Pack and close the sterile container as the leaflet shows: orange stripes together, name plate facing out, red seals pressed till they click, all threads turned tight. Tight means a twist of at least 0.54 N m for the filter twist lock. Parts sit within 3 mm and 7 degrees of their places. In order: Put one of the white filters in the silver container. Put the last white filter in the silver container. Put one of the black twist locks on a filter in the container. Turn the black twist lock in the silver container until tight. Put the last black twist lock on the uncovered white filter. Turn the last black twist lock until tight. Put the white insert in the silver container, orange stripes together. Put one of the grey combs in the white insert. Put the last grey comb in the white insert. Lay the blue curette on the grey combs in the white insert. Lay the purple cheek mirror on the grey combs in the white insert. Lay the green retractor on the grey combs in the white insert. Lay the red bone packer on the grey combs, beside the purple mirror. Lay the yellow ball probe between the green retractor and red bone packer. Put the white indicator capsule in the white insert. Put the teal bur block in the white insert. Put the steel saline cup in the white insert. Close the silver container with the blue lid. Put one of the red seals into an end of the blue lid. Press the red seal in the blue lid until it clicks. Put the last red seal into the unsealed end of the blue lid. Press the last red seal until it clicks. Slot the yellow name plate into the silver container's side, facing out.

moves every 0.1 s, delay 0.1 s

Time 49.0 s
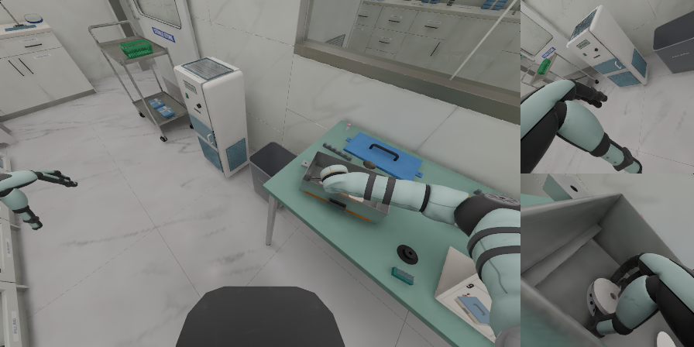C552 R565644351500600509551492585020t513521590i513569590m505538553e607577282 L390582296500600500499500400081t513510603i518411604m503410605e367548203 E500544

Rt500497500i500498503m500499502
Rm500499503
Rm500499503
Rt500499501i500497503
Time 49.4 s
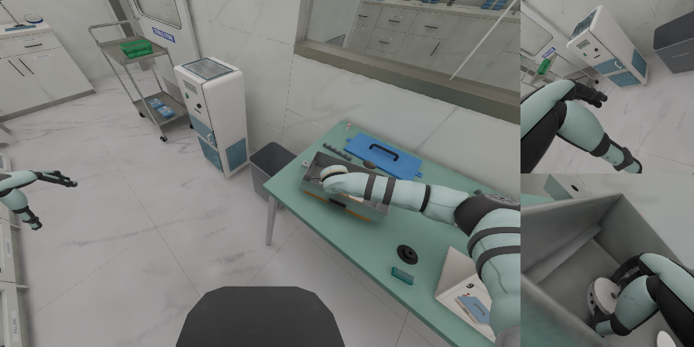C552 R565644351500600509551493586021t513519590i513570590m505537555e607577282 L390582296500600500499500400081t513510603i518411604m503410605e367548203 E500544

R500502497t501495507i500499506m500500503
R501497497t501487513i499505511m500500504
R501497497t498479513i499509511m500500505
R501500497t498478509i500506507
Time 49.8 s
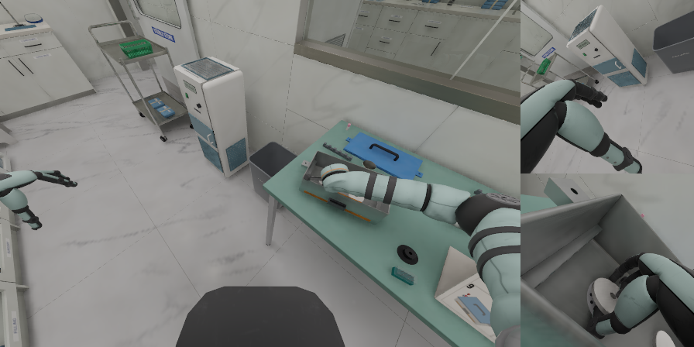C552 R564643350499600508551494586023t514519595i513572598m505537559e608576282 L390582295500600500499500400081t513510603i518411604m503410605e367548202 E500544

R501502497t500475505i500505503
R501504497t500474501
R500503497t500476498i500501500
R500501497t500480497
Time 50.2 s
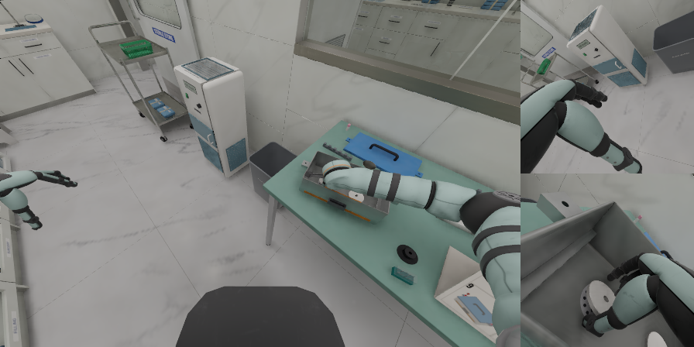C552 R565640350498600507551495586040t513506605i512582605m505537562e609574282 L390582296500600500499500400081t513510603i518411604m503410605e367548203 E500544

R500495498t501488497e501496501
R500489499t501495499e502492502
R501485499t500506501
R501485499t499510502
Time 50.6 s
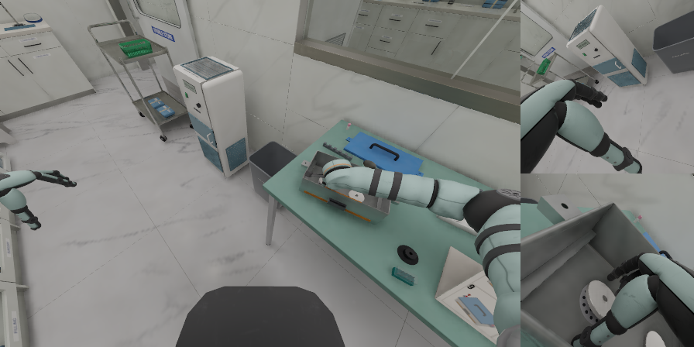C552 R564639349498600506551495586059t513487602i513581605m505537562e609572281 L389582295500600500499500400081t513510603i518411604m503410605e367548202 E500544

R500491499
Rt500505501
hold
hold
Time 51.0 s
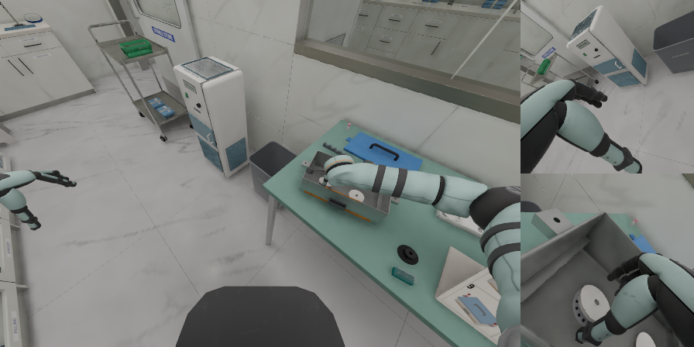C552 R564635349499600507551495586050t513496604i513581605m505537562e610571282 L389582295500600500499500400081t513510603i518411604m503410605e367548202 E500544

hold
Rt500499500i501501500m500500504
Rt500497500i502504500m499501517
Rt500494500i504507500m498519535
Rt500494499i504506499m498546537
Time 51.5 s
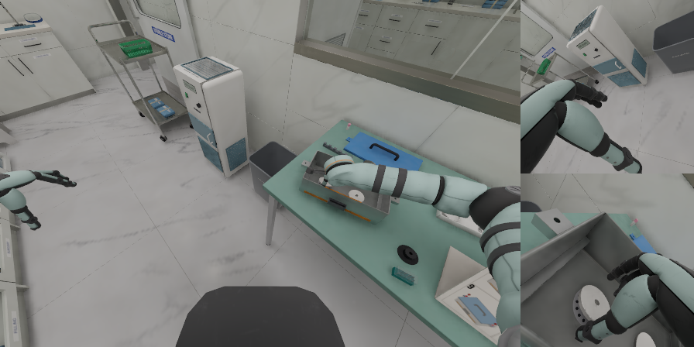C552 R564635349499600507551495586051t513496604i513583605m505536569e610571282 L390582295500600500499500400081t513510603i518411604m503410605e367548202 E500544

Rm499545523
Rm500530508
Rm500516500
Rt500499500
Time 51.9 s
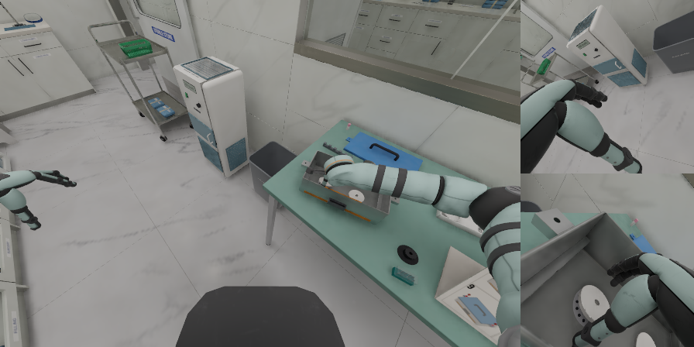C552 R564635349499600507551495586081t513490603i517588604m503581606e610571282 L389582295500600500499500400081t513510603i518411604m503410605e367548202 E500544

hold
hold
R504499501496500499500t500506501i500496501m500499500
R506499502493500499500t500512501i500488501m500493500
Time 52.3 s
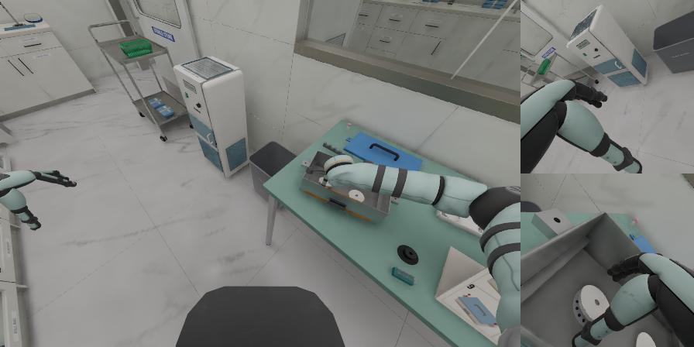C552 R564635349499600507551495586081t513489603i517589604m503589605e610571282 L389582295500600500499500400081t513510603i518411604m503410605e367548202 E500544

R503499501495500499500t500512501i500484501m500488500
Rt500513500i500486500m500488500
R501499499t500512500i500487500m500488500
Rt500512500i500494500m500488500
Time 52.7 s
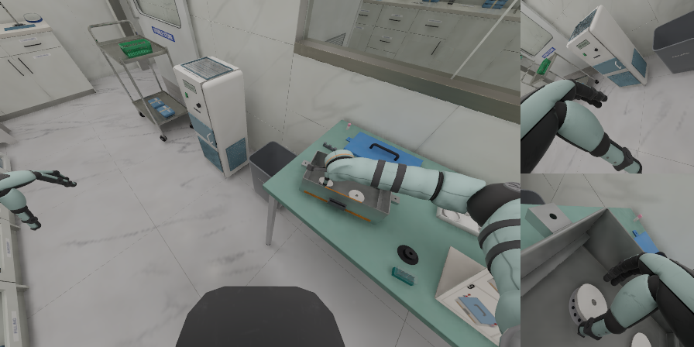C552 R566635350500600499551500586060t513503605i517573605m503578605e609570283 L390582295500600500499500400081t513510603i518411604m503410605e367548202 E500544

Rt500506500i500495500m500489500
Rt500505500i500497500m500495500
Rt500501500i500499500m500500499
Rt500505500i500497500m500499500
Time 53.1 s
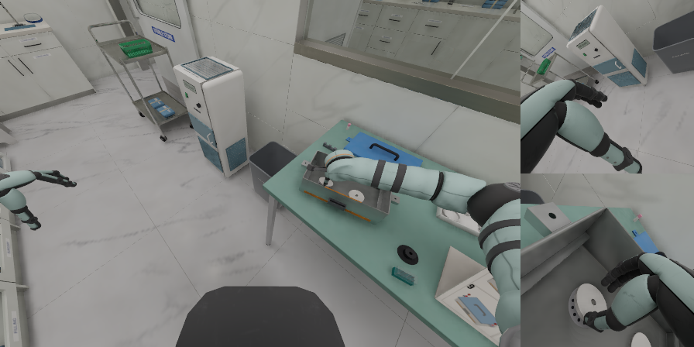C552 R566635350500600500551500586039t513514605i517565605m503566605e609570283 L389582295500600500499500400081t513510603i518411604m503410605e367548202 E500544

Rt500509499i500494500m500497500
Rt500511498i500493499
Rt500501500i500502500m500499500
Rt500498500
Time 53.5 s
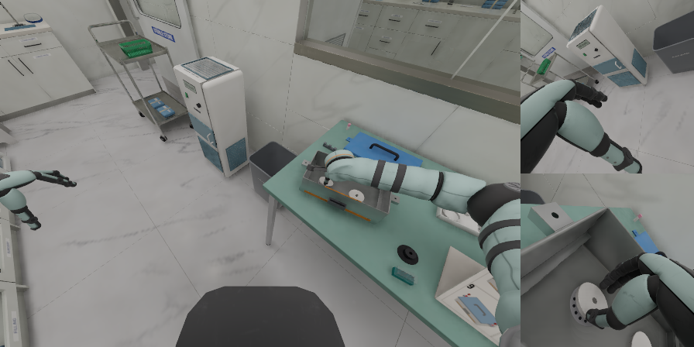C552 R566635350500600499551500586031t513517604i517559605m503563605e609570283 L390582295500600500499500400081t513510603i518411604m503410605e367548202 E500544

hold
hold
R500503499
R500507499
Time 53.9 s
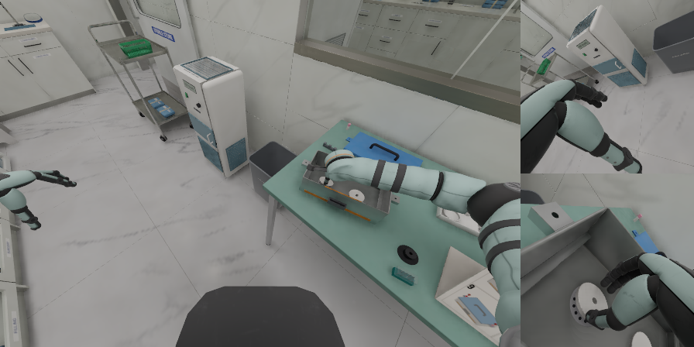C552 R566635350500600500551500586036t513515604i517564605m503564605e609570283 L389582295500600500499500400081t513510603i518411604m503410605e367548202 E500544

R501507499t500499500
R501505499
R501507499
R501508499i501500500
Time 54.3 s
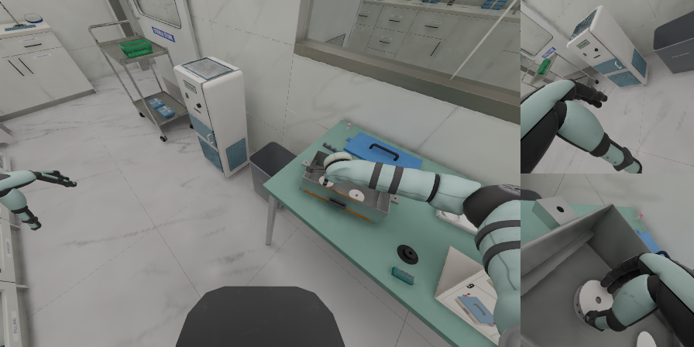C552 R566638350500600500551500586036t512514604i517564605m503564605e608571283 L390582295500600500499500400081t513510603i518411604m503410605e367548202 E500544

R501509499
R501509499i501500501
R501508498t501501501m500501501
R501510498i500501501
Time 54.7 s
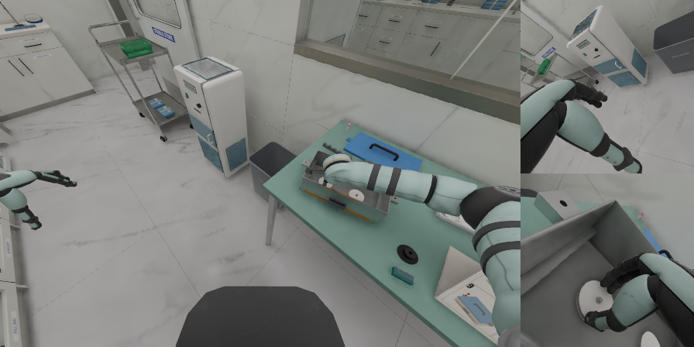C552 R566639351500600501551499586036t512514604i518563605m503563605e608572284 L390582296500600500499500400081t513510603i518411604m503410605e367548203 E500544

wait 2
R501511499498500501500t501501500
Ri500502500
Rt501502499
Ri500502501m501502502
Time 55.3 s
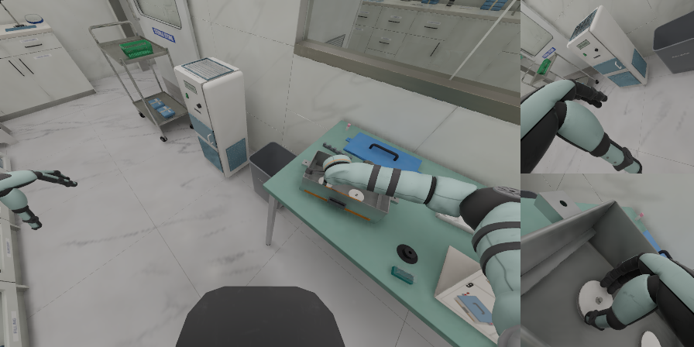C552 R566639351500600502551498586036t512514605i518563605m503563605e608573284 L390582296500600500499500400081t513510603i518411604m503410605e367548203 E500544

R501509499
R501504499
R501498499t501503500
R501492499t501502500m500502501
R501486499t500500501
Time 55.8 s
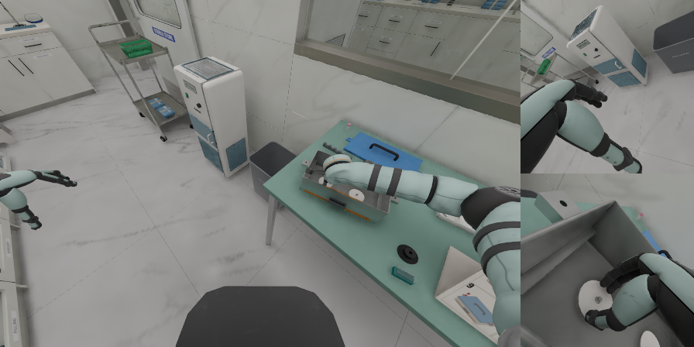C552 R566639350500600501551499586035t513516604i518564606m504563606e608572283 L390582295500600500499500400081t513510603i518411604m503410605e367548203 E500544

R501487498t500499500i500499499m500500499
Rm500499499
hold
hold
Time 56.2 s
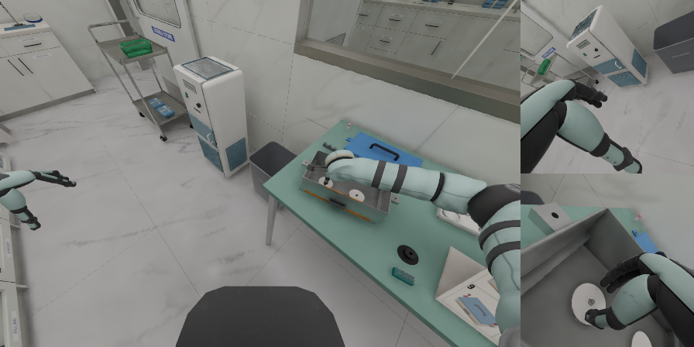C552 R566635350500600500551500586036t513516604i518563605m504564606e609570283 L389582295500600500499500400081t513510603i518411604m503410605e367548202 E500544

hold
hold
R500488499
R500474499t500497500i500503500m500503500
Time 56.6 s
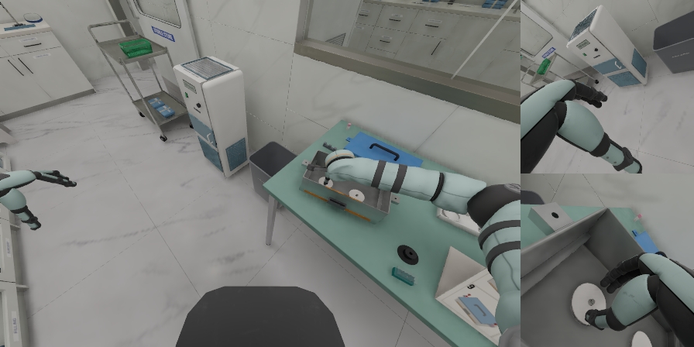C552 R566635350500600500551501586036t513515604i518563605m504564606e609570282 L389582295500600500499500400081t513510603i518411604m503410605e367548202 E500544

R501461499t500496500i500504500m500504500e505477502
R501452500
R501447500
R501446499
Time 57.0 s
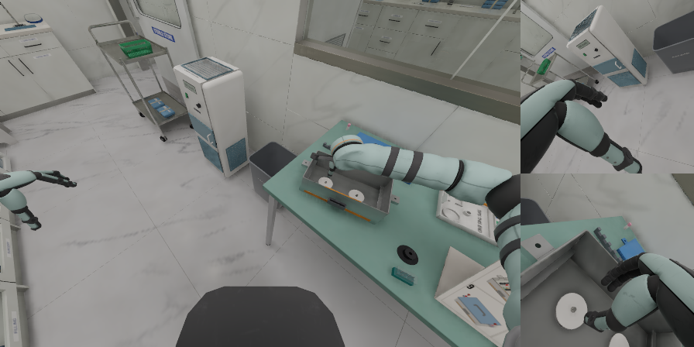C552 R566620350500600500551500586042t513512604i518567605m504567606e611561283 L389582295500600500499500400081t513510603i518411604m503410605e367548202 E500544

R501447499
R501451499
R501461499
R500474499
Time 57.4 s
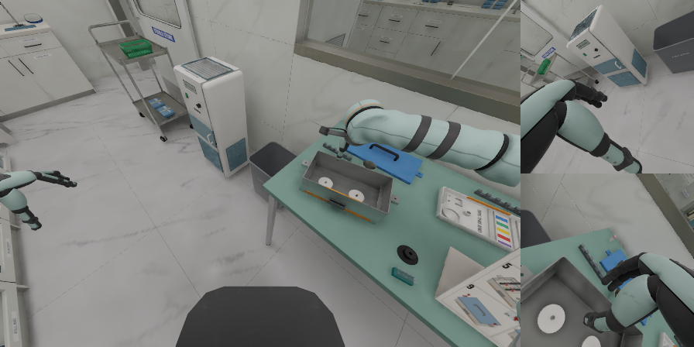C552 R566597350500600500551500586043t513512604i518567605m504568606e613549283 L389582295500600500499500400081t513510603i518411604m503410605e367548202 E500544

R500486500
hold
hold
R501499499
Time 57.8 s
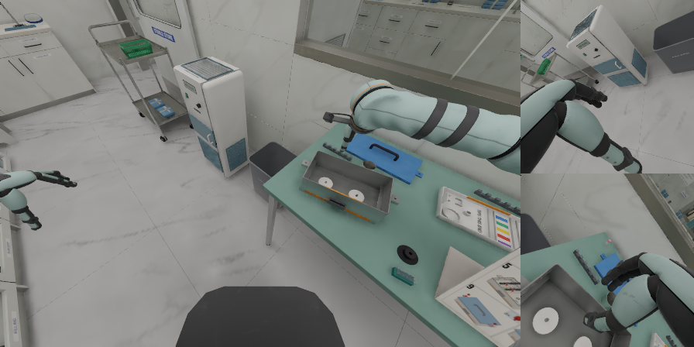C552 R566590350500600500551501586043t513512604i518567605m504568606e613546283 L389582295500600500499500400081t513510603i518411604m503410605e367548202 E500544

hold
hold
B499497498
B496488492
B492476483
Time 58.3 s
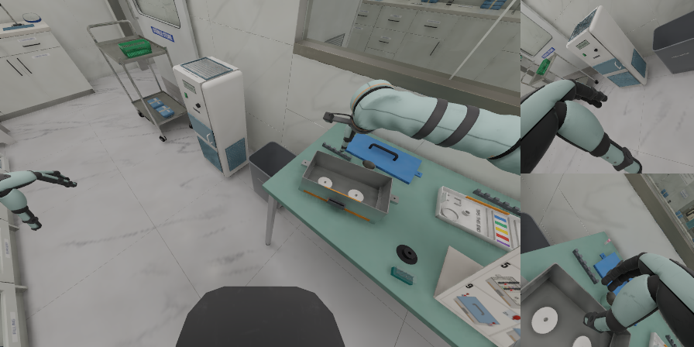C552 R566590350500600499551500586043t513512604i518567605m504568606e613546283 L390583295501600500499500400081t513510603i518411604m503410605e368548201 E500544

B488464474
B484454467
B482447463
B480444460
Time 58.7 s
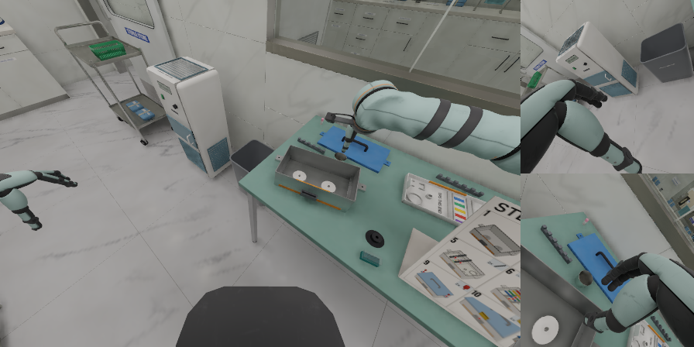C552 R567590350500600500552501586043t513512604i518567605m504568606e610546284 L391582295500600500499500400081t513510603i518411604m503410605e365548200 E500544

B480444459
B481446461
B483452466
B486460471
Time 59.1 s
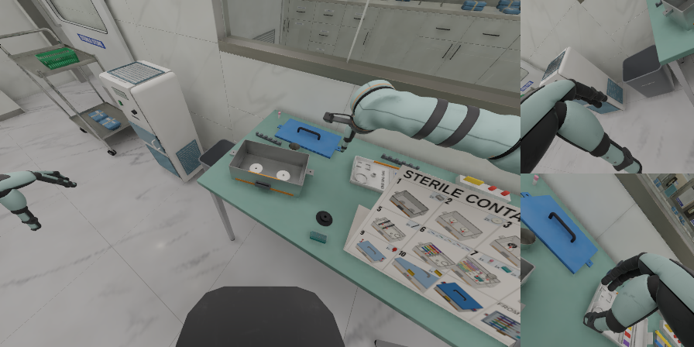C552 R566590350499600500551501586043t513512604i518567605m504568606e609546285 L389582295500600500499500400081t513510603i518411604m503410605e364548201 E500544

B490470479
B494483488
B498493494
B500490493
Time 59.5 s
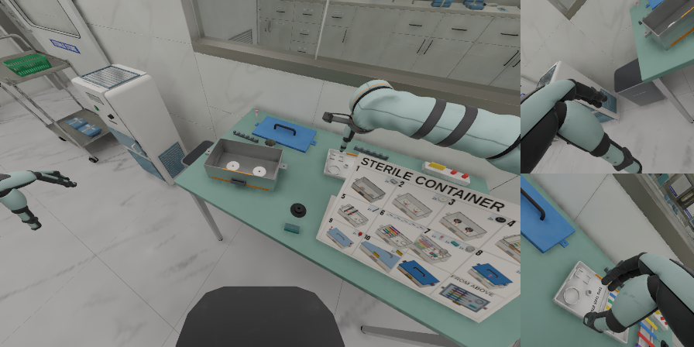C552 R565591350499600500551501586043t513512604i518567605m504568606e610546284 L388582296500600500499500400081t513510603i518411604m503410605e364548202 E500544

B499478487
B498465478
B497454471
B496445466
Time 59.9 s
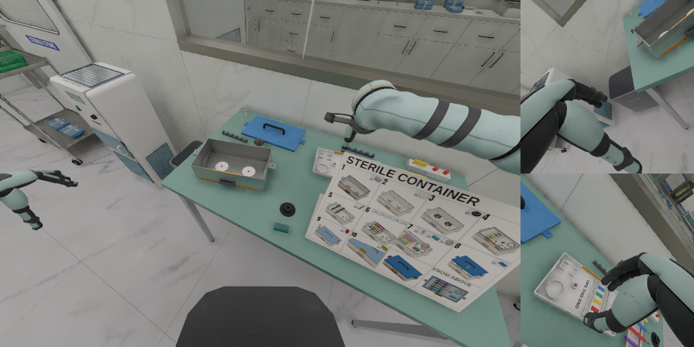C552 R568590350500600500552500586043t513512604i518567605m504568606e613546283 L391583295501600500499500400081t513510603i518411604m503410605e368548200 E500544

B496441463
B495440462
B495442463
B496447466
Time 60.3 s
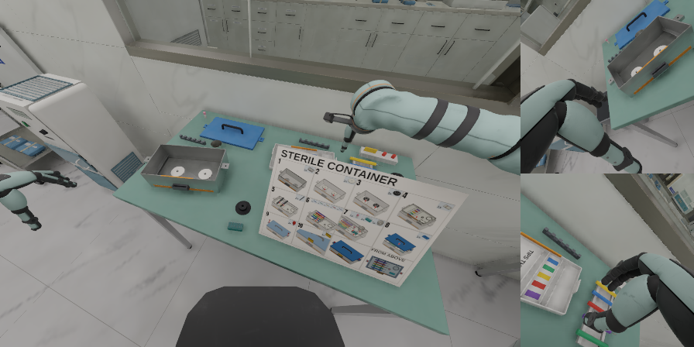C552 R566590350499600499551501586043t513512604i518567605m504568606e608546284 L389582295500600500499500400081t513510603i518411604m503410605e363548200 E500544

B497455471
B498465477
B499476485
B499490494
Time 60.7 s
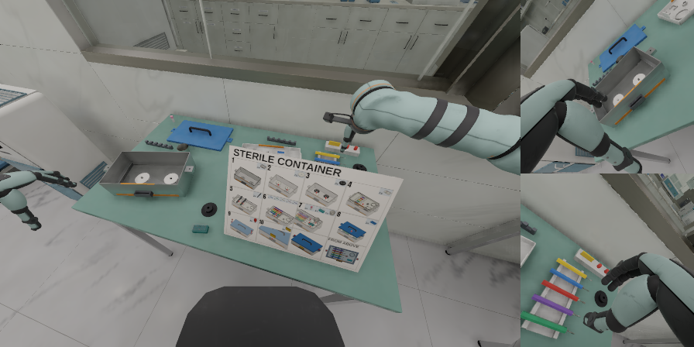C552 R565591350499600500551501586043t513512604i518567605m504568606e609546284 L389582295500600500499500400081t513510603i518411604m503410605e364548201 E500544

hold
hold
hold
hold
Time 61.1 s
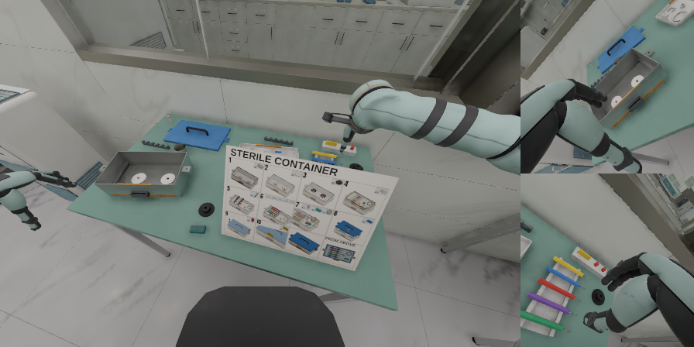C552 R566590350500600500551500586043t513512604i518567605m504568606e614546283 L390583295501600500499500400081t513510603i518411604m503410605e368548202 E500544

hold
hold
hold
hold
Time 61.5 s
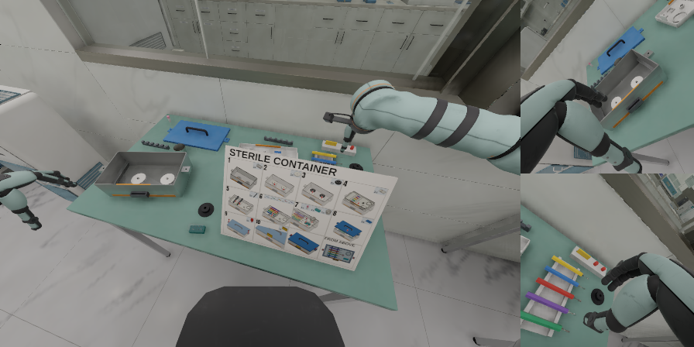C552 R566590350499600500551501586043t513512604i518567605m504568606e612546283 L389582295500600500499500400081t513510603i518411604m503410605e366548202 E500544

R507504503500499500500
R516512508500497500500
R525520512500495500500
R532525515501494500500
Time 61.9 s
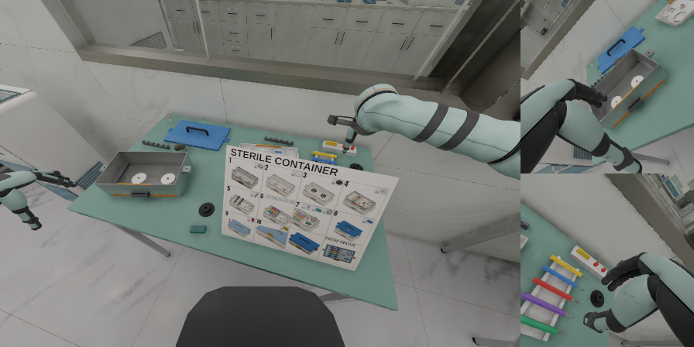C552 R570594353500600499549501587043t513512604i518567605m504568606e614548282 L390582295500600500499500400081t513510603i518411604m503410605e367548202 E500544

R536527518501493500500
R537529519501493500500
R536530519501493500500
R535530518501493500500
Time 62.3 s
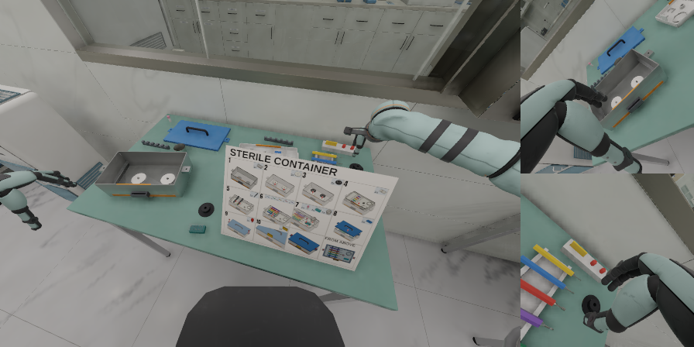C552 R586607361500600499539501592043t513512604i518567605m504568606e617555277 L389582295500600500499500400081t513510603i518411604m503410605e367548202 E500544

R535532518501493500500
R533534517501494500500
R527536514501495499500
R521535510501496499500
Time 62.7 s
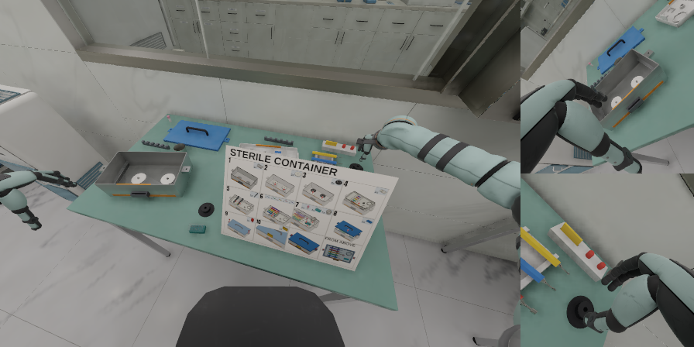C552 R600622369500600499530501595043t513512604i518567605m504568606e616562277 L389582295500600500499500400081t513510603i518411604m503410605e367548202 E500544

R512529505
R505520502501499500500
R501510500
hold
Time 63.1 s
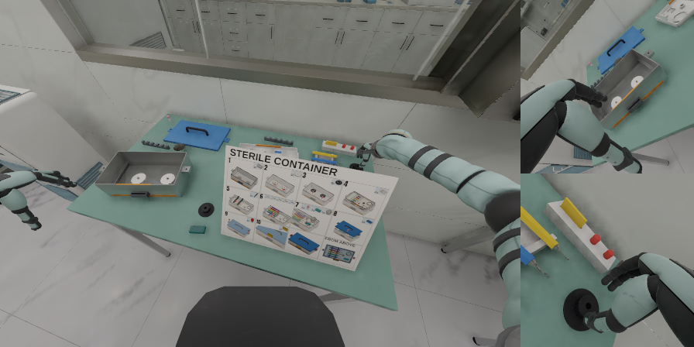C552 R605634371500600500527500596043t513512604i518567605m504568606e613569278 L389582295500600500499500400081t513510603i518411604m503410605e367548202 E500544

R500499499
hold
R500500499
R500504499
R501509499
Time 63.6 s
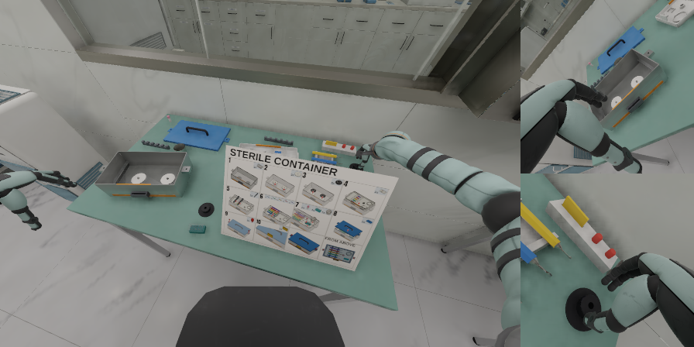C552 R605635371500600500527500596043t513512604i518567605m504568606e613570279 L389582295500600500499500400081t513510603i518411604m503410605e367548202 E500544

R501510499500499500500
R500508499
R500507499
R500505499
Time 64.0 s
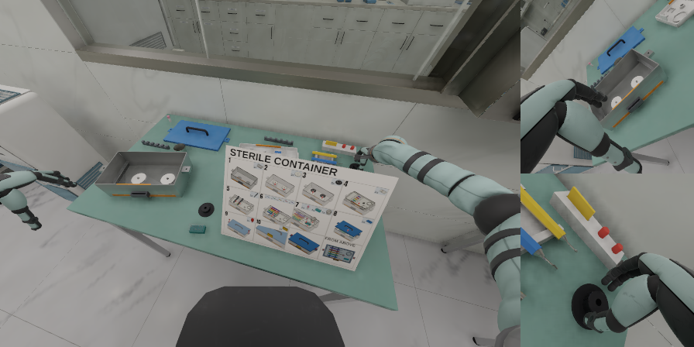C552 R605640371500600500526500597043t513512604i518567605m504568606e611572279 L389582295500600500499500400081t513510603i518411604m503410605e367548202 E500544

R500502499
R500500499
hold
Rt500504500i500498500m500497499
Rt500506500i500495500m500495499
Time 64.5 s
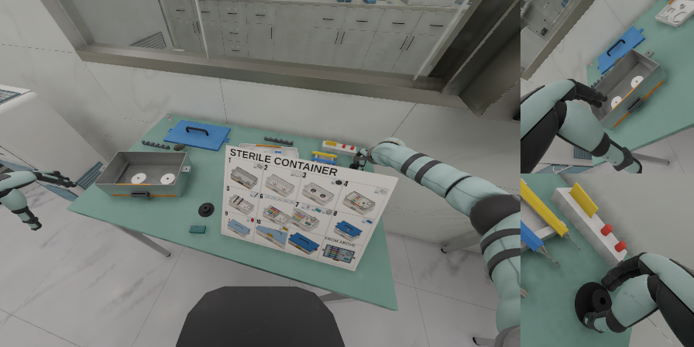C552 R605641371500600500526500597043t513512604i518567605m504568606e611573279 L389582295500600500499500400081t513510603i518411604m503410605e367548202 E500544

Rm500495500
Rt500504500i500495500m500496500
Rt500504500i500496500m500496500
Ri500496500m500495500
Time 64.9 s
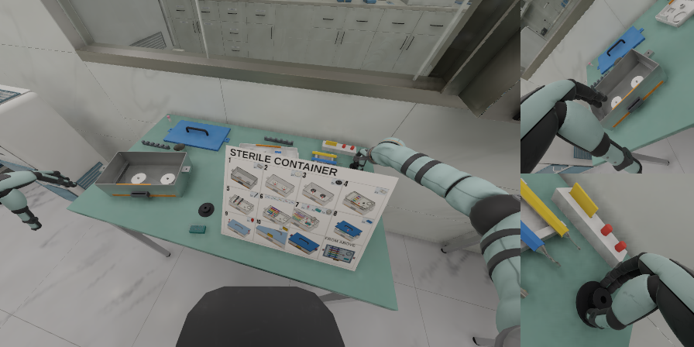C552 R605641371500600500526500597033t513517604i518562605m504563605e611573279 L389582295500600500499500400081t513510603i518411604m503410605e367548202 E500544

Rt499503500i500496500
Rt499503500i500496500m500496500
Rt500499500i500496500m500495500
Rt501507498i500497499m500498499
